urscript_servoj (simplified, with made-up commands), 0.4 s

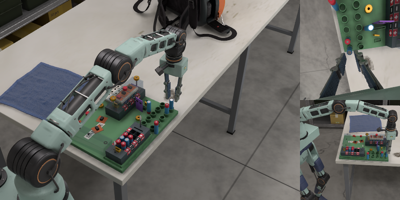R joints -22 67 1 40 -1 73 -6, 670 254 959, 0 -1 -100, -48 88 -1, 28. Torso joints 423. Base. Camera -101 -791 2066, 40 64 -66, 84 -54 0
servoj([-0.3775, 1.1640, 0.0131, 0.7036, -0.0238, 1.2758, -0.1134])
rq_move(204)
set_torso([0.423])
set_base([0.000, 0.000, 0.0000])

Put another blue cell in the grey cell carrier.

servoj([-0.3772, 1.1769, 0.0135, 0.7136, -0.0242, 1.2518, -0.1132])
